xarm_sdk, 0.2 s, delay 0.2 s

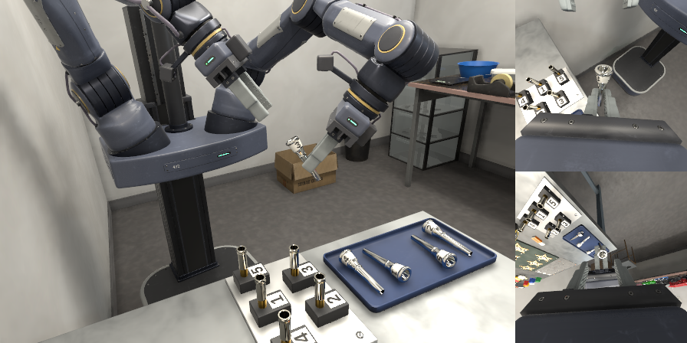R 525 -1 254, 35 48 -80, -80 59 0, 48. L 576 62 155, -39 -49 -78, -72 69 -7, 11. Camera 1017 -273 387, -81 42 -41, 49 87 -7
right.set_servo_cartesian([525.3, -0.7, 253.6, -180.0, 36.5, -126.5])
right.set_gripper_position(374)
left.set_servo_cartesian([576.1, 62.2, 154.7, -175.1, -38.1, -136.6])
left.set_gripper_position(84)

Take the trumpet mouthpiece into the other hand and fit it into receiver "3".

right.set_servo_cartesian([536.5, 16.7, 233.5, -178.0, 39.7, -120.2])
left.set_servo_cartesian([562.2, 53.7, 162.0, -179.7, -45.3, -125.7])
left.set_gripper_position(3)
